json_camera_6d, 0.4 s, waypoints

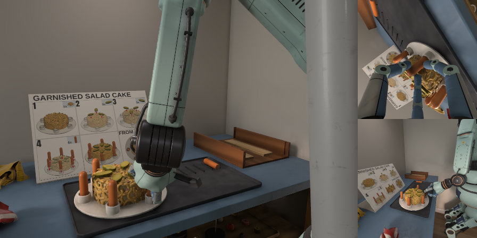R -65 156 651, -14 46 88, -74 54 -40, 31, tips 0 -24 147, 21 12 146, -19 12 146. Base. Camera 352, 1 -98 -19
{"arm": {"position": [-0.065, 0.156, 0.651], "rotation": [0.658, 0.705, -0.264, -0.740, 0.540, -0.401], "gripper": 0.031, "thumb": [0.000, -0.024, 0.147], "index": [0.021, 0.012, 0.146], "middle": [-0.019, 0.012, 0.146]}, "base": [0.000, 0.000, 0.000]}

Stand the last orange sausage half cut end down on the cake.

{"arm": {"position": [-0.051, 0.124, 0.651], "rotation": [0.658, 0.706, -0.264, -0.740, 0.540, -0.401], "gripper": 0.031, "thumb": [0.000, -0.024, 0.147], "index": [0.021, 0.011, 0.146], "middle": [-0.020, 0.011, 0.146]}, "base": [0.000, 0.000, 0.000]}
